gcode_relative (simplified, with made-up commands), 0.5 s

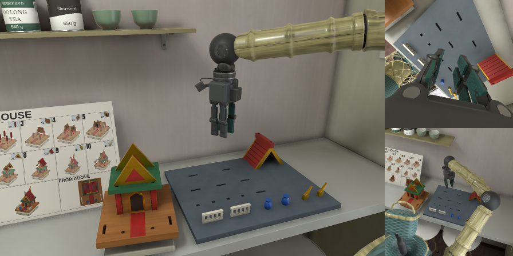R 740 1 222, 0 0 -100, 65 -76 0, 31. Camera -17 289 535, 90 -23 -36, -25 -97 -2

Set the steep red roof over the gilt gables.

G91 G1 X60.5 Y-103.9 Z-28.1 A0.1 B0.3 C-18.8 S31.3
